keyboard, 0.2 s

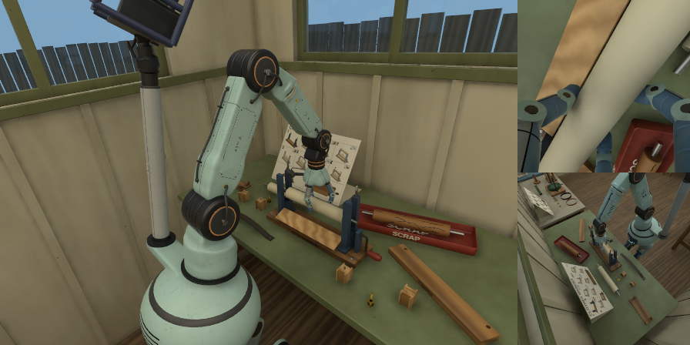R 165 602 909, 1 100 -1, 74 0 67, 58, tips 0 -34 152, 33 20 148, -33 20 148. Base. Camera 740, -4 45 89, 100 8 0

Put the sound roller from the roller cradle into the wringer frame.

> f21 x15
